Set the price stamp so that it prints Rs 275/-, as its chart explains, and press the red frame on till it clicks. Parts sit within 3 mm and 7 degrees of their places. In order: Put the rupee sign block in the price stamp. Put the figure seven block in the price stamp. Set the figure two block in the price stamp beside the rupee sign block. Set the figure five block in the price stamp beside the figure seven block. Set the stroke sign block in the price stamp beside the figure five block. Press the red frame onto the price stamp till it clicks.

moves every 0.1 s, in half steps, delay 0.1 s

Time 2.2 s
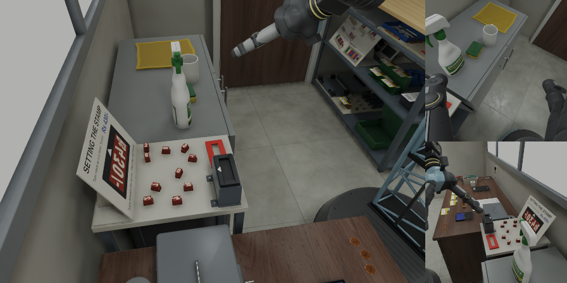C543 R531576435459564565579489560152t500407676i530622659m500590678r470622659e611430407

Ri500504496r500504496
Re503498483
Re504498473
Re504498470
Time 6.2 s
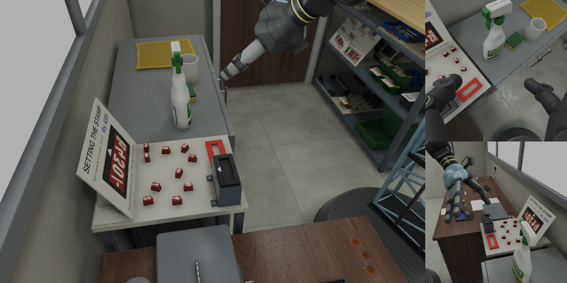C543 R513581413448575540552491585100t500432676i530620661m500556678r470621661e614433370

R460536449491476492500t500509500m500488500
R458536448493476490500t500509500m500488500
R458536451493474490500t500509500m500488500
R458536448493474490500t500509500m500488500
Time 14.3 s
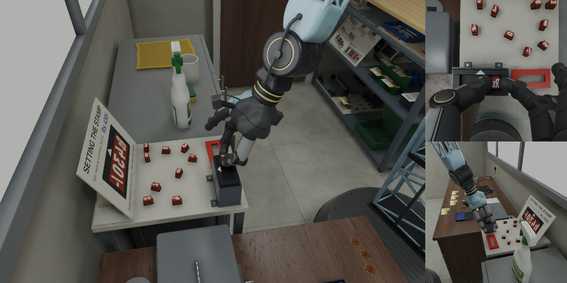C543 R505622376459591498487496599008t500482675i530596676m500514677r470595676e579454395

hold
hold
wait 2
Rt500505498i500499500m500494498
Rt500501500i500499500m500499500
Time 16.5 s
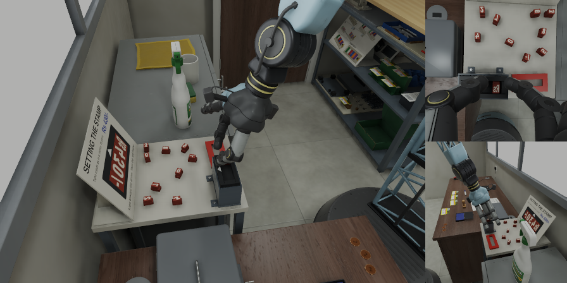C543 R501617374461592497486497599025t500475675i530625657m500523678r470621660e583451384

R469498486501500496500r500503497
R469500489r500503497
R457506483501498496500r500503497
R436520477503496494500r500506495
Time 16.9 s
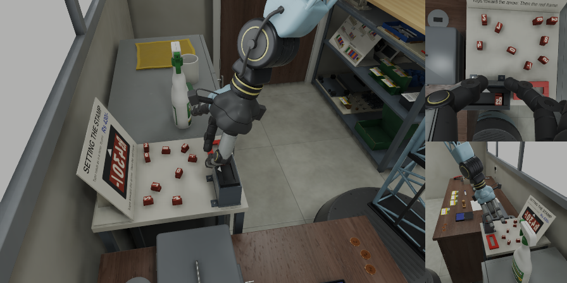C543 R493617372464593497485497599025t500475675i530625657m500523678r470618663e584458363

R418532467503496491500r500507494
R412538464504496490500
R413538468503496491500
R413538468503496491500
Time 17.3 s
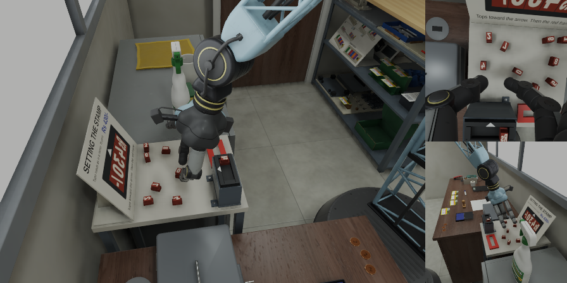C543 R476624365471596498482496598025t500475675i530625657m500523678r470624657e577476347

R419536471501496493500
R429534472501496493500
R443526478501498496500
R456520485500498497500
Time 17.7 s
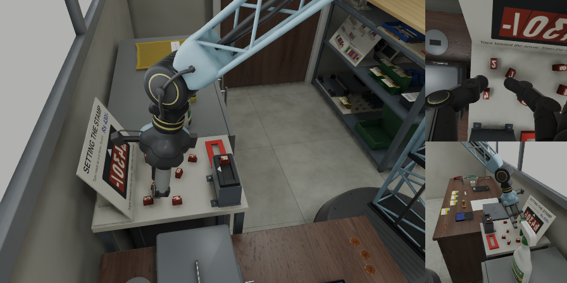C543 R463630360476597499479496598025t500475675i530625657m500523678r470625657e570491344

R472512489
hold
hold
R500498500500500500500
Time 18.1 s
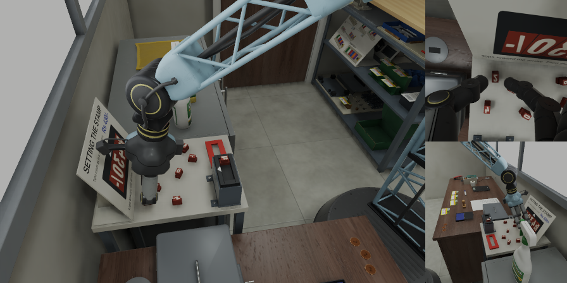C543 R458633358477597499479496598025t500475675i530625657m500523678r470625657e567498344

hold
hold
hold
R500512500t500502500m500497500
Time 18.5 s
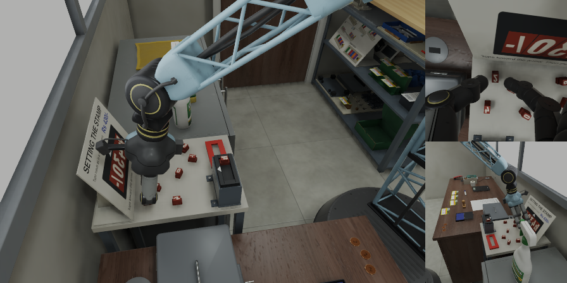C543 R458633358478597499479496598025t500475675i530625657m500523678r470625657e567499343

R499526499m500496499r500499500
R500532497t500500501m500499500r500500499
R500528500t500499500m500499500r500500499
R501522501t500503499i500499501m500495499r500502498
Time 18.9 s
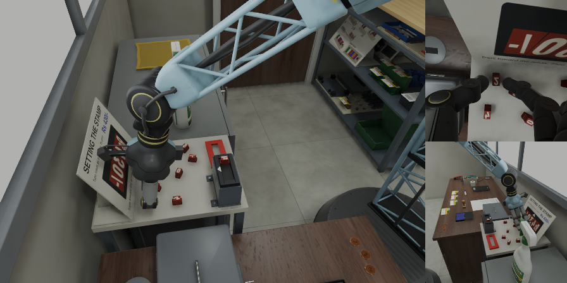C543 R458638358478597499479496598022t500476676i530625657m500521678r470620661e566502343

R500516500t500501500i500500499m500500501r500505496
R501508499t500502500i500499500m500498500r500505496
Ri500501499m500502501
Ri500505496r500503497
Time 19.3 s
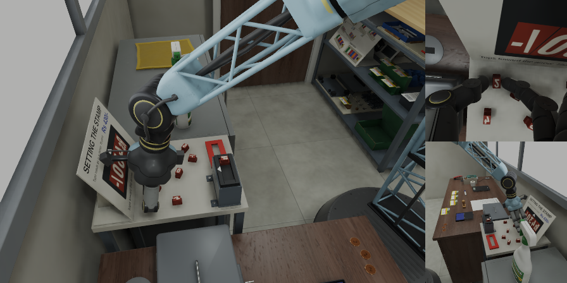C543 R458640358477597499479496598018t500477675i530620661m500519678r470623658e565503344

Ri500505496
Rm500498500
Rt500504500m500495500
hold
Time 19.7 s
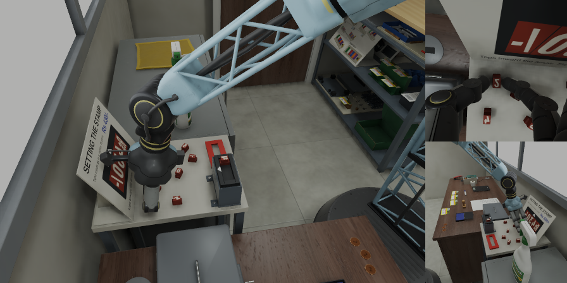C543 R458640358477597499479496598017t500478675i530624658m500518678r470625657e565503344

Rt500504500m500495500
Rt500504500m500495500
Rt500499500m500499499
Rt500502499i500500499m500495498r500498502
Rt500505498i500497503m500491496r500493506
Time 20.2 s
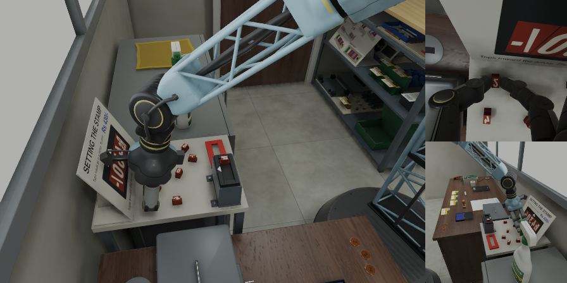C543 R458640358477597499479496598011t500481676i530623658m500515678r470625657e565503344

R500498500t500508497i500493506m500489495
R500492500i500492506r500492506
R500486500i500491507m500490496r500492506
R501478499i500493505r500492506
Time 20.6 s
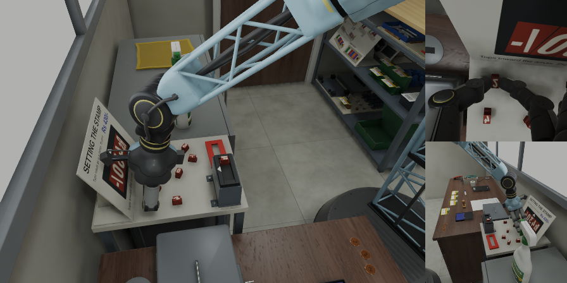C543 R458639358477597499479496598008t500482675i530615665m500513677r470617663e565503343

R503472497i500493505r500492505
R513468487i500496502r500492505
R522472477i500497502r500492505
R525484471i500498501r500492505
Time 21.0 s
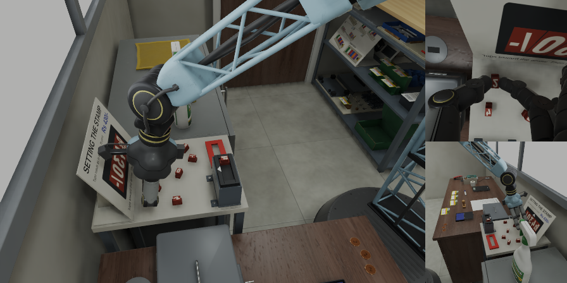C543 R459635357477597499479496598008t500482675i530608670m500513677r470608669e567499343

R522496477i500495503r500492505
R514504489i500497502r500494503
Ri500497502
hold
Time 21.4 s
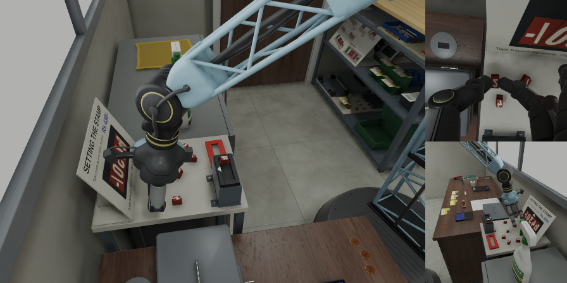C543 R464633352477597499479496598008t500482675i530604672m500513677r470598675e571496339

Rr500498501
Ri500500499r500498501
R499508499
R499518499i500499500
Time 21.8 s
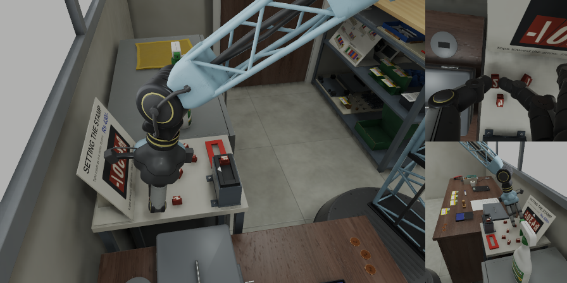C543 R463633352477597499479496598008t500482675i530602673m500513677r470596676e571496339

R499526499i500495502r500499500
R500528500
R500522500i500494503r500499500
R500516500
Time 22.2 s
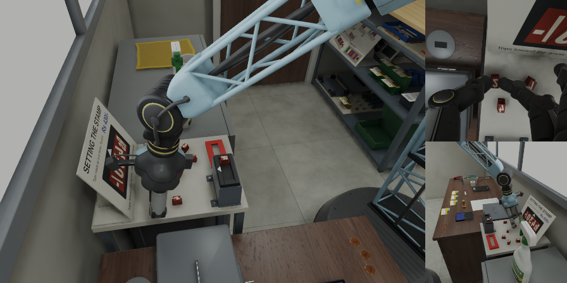C543 R463638352478597499479496598008t500482675i530598675m500513677r470595676e569499339

R500510500
R500508500
R500506500
hold
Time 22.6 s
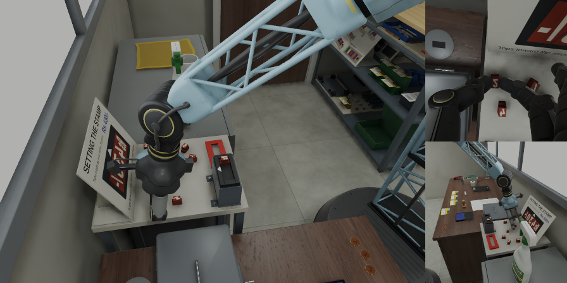C543 R463640352478597499479496598008t500482675i530596676m500513677r470594676e568501339

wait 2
Rt500505498i500499500m500493497
Rt500502499m500497499
Rt500499500i500501500m500501500
Ri500501500
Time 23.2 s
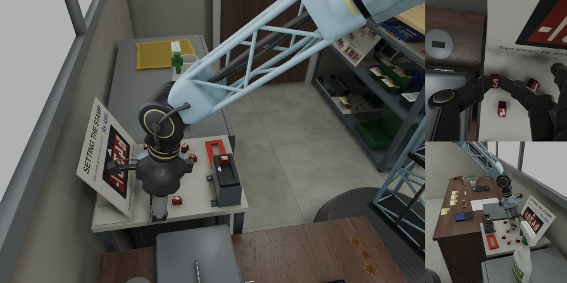C543 R463640352477597499479496598009t500481675i530595676m500514677r470594676e568501339

Rt500499500m500501500
Rt500499500m500501500
Rt500497500m500503500
Rt500494500i500509495m500507500r500510495
Ri500517490r500517491
